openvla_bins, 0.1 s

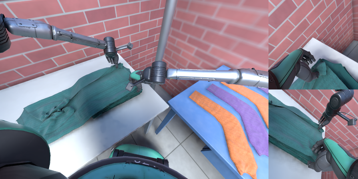R 7 -14 504, -2 55 83, -54 -71 46, 36, tips 15 21 124, 21 72 125, 4 73 125, -13 73 121, -27 75 110. L -127 -178 633, 1 55 84, 29 80 -53, 37, tips 15 -21 125, 21 -73 125, 4 -72 125, -13 -73 122, -28 -75 109. Base. Head 10 45. Camera 1273, -2 -60 -80

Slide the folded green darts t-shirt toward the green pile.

128 127 125 128 128 128 97 128 128 128 128 128 128 128 128 128 128 128 128 128 128 128 127 126 126 128 128 128 97 128 128 128 128 128 128 128 128 128 128 128 128 128 128 128 128 128 128 128 128
